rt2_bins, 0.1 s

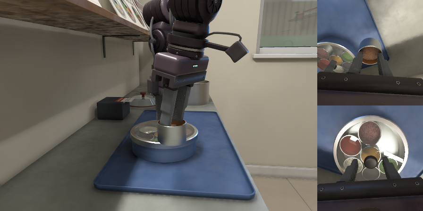R 488 12 94, 0 0 -100, -51 86 0, 55. L 452 197 155, 18 -11 -98, 50 87 0, 32. Base. Camera 423 607 280, 13 -96 -24, -99 -13 -1

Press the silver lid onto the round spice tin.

0 125 117 137 128 128 128 94 128 128 128 128 128 128 94 128 128 128
